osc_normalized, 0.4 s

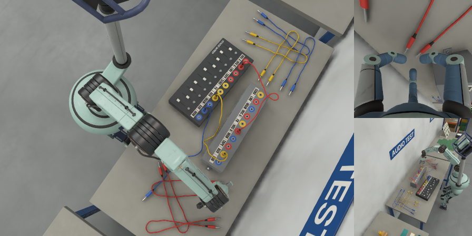R 620 -59 922, 15 15 -98, -59 80 3, 31, tips 0 -23 132, 20 12 133, -21 12 133. Base. Camera 418 -96 2143, -11 17 -98, 84 54 0

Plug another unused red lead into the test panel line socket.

[0.033, -0.002, -0.139, -0.029, -0.011, 0.089, 0.56, 0.000, 0.000, 0.000, 0.000, 0.000, 0.000, 0.000, 0.000, 0.000, 0.000, 0.000, 0.000]
